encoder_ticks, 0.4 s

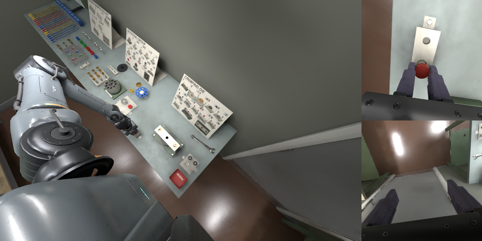R joints 4 137 -4 108 -73 44 112, 355 -504 611, 0 0 -100, 0 100 0, 94. L joints 41 83 -117 108 -15 -23 9, 130 458 59, 0 0 -100, 100 -1 0, 27. Torso joints 683. Base. Head 45 69. Camera 200 39 930, 26 26 -93, 71 -71 0
2094,3601,2005,3281,1212,2549,3319,94,2509,2991,718,3281,1879,1784,2150,27,683,0,0,2048,2559,2831

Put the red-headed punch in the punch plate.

2093,3602,2005,3280,1212,2549,3319,94,2550,3031,766,3387,1771,1729,2198,0,683,0,0,2048,2557,2830
